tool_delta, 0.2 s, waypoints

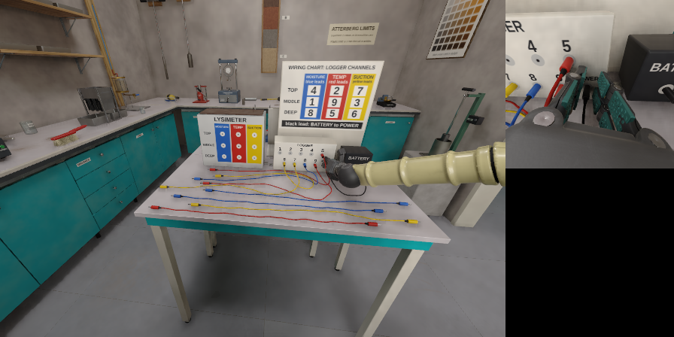R 360 405 813, 5 26 96, 95 30 -13, 23. Base. Camera 1318, 0 47 88, 100 0 0

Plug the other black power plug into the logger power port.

R507497484500500500500 B500500500
